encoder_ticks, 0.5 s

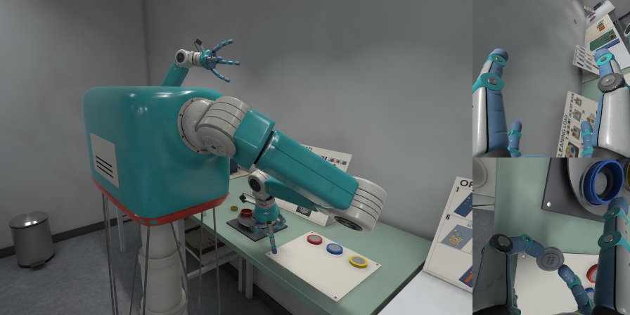R joints 41 49 -76 133 -147 80 -55, 307 -159 58, 28 14 -95, 81 -57 16, 29, tips 0 -21 111, 86 0 117, 0 21 111, -87 0 116. L joints 53 57 3 113 -71 60 -94, 432 189 614, 37 -93 -7, -93 -37 5, 126, tips 0 73 123, 73 0 123, 0 -73 123, -73 0 123. Torso joints 577. Base. Camera -322 -720 532, 64 73 -26, 75 -66 0
2515,2605,1183,3556,372,2962,1427,29,0,-21,111,86,0,117,0,21,111,-87,0,116,2647,2699,2078,3335,1240,2729,982,126,0,73,123,73,0,123,0,-73,123,-73,0,123,577,0,0,2048

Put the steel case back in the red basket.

2565,2390,1198,3440,376,2993,1469,14,0,-17,109,88,0,116,0,17,109,-87,0,116,2646,2699,2078,3335,1240,2729,981,126,0,73,123,73,0,123,0,-73,123,-73,0,123,577,0,0,2048
